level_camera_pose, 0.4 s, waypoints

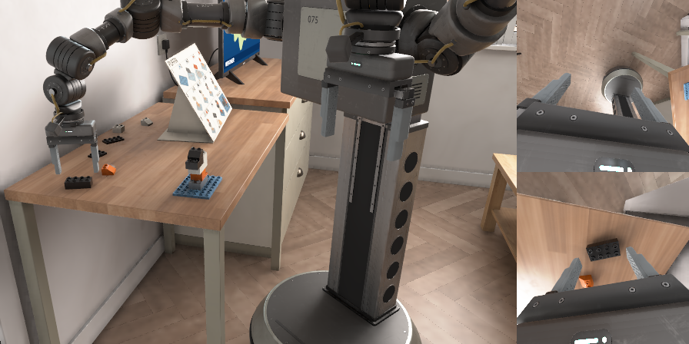R -454 464 1075, 0 100 1, -99 0 -17, 81. L 148 209 609, 0 100 0, -62 0 79, 110. Base. Camera 516, 1 40 92, 100 -2 0
R386616519500600501401500483081 L537552402500600500438500579110 B500500500

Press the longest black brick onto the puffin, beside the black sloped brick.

R386618519500600500401500484081
